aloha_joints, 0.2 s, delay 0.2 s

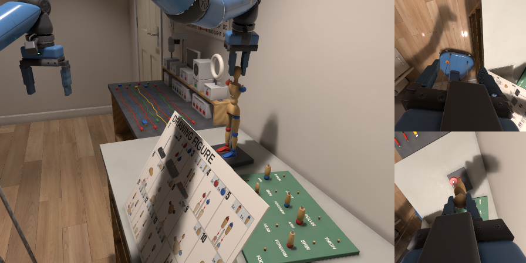R joints 31 53 45 6 -90 -42, 658 -535 1101, 17 3 -99, 19 -98 0, 28. L joints -25 23 93 0 -115 25, 512 14 1061, 0 0 -100, 0 -100 0, 94. Torso joints 840. Base. Camera -329 -408 1325, 91 0 -41, 1 -100 3
[-0.438, 0.394, 1.614, 0.000, -2.007, 0.438, 1.00, 0.543, 0.922, 0.784, 0.112, -1.574, -0.725, 0.30, 0.840, 0.000, 0.000, 0.000]

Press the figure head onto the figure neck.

[-0.439, 0.400, 1.603, 0.000, -2.004, 0.439, 1.00, 0.543, 0.925, 0.742, 0.112, -1.535, -0.729, 0.00, 0.840, 0.000, 0.000, 0.000]
